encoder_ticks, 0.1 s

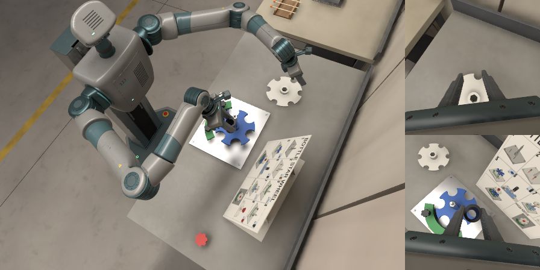R joints 98 23 -79 111 -100 85 54, 608 15 230, 36 25 -90, 56 -83 0, 41. L joints 78 47 -68 86 -127 92 68, 776 432 121, 40 28 -87, 57 -82 1, 49. Torso joints 641. Base. Camera 834 -398 1204, -29 30 -91, 87 49 -12
3157,2313,1153,3306,915,3019,2660,41,2936,2578,1274,3022,602,3089,2820,49,641,0,0,2048

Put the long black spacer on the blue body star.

3181,2241,1153,3271,923,3010,2660,31,2937,2578,1275,3022,603,3090,2820,49,640,0,0,2048
